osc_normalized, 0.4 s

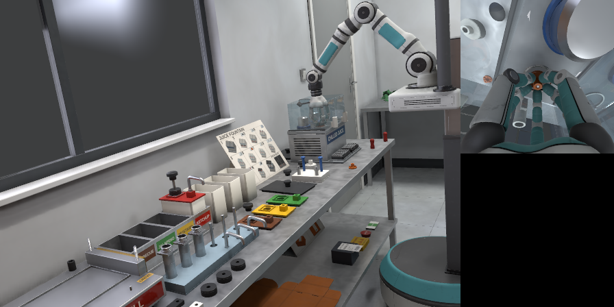R 586 -8 209, -2 -4 -100, -46 -89 5, 21, tips 0 -18 146, 18 -6 146, 11 15 146, -11 15 146, -18 -6 146. Base. Camera -328 2183 616, 56 -80 -21, -83 -54 -14

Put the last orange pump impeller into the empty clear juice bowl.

[0.000, 0.002, 0.483, 0.000, 0.000, 0.000, 0.60, 0.000, -0.018, 0.000, 0.016, -0.007, 0.000, 0.010, 0.021, 0.000, -0.012, 0.015, 0.000, -0.014, -0.006, -0.001, 0.000, 0.000, 0.000]
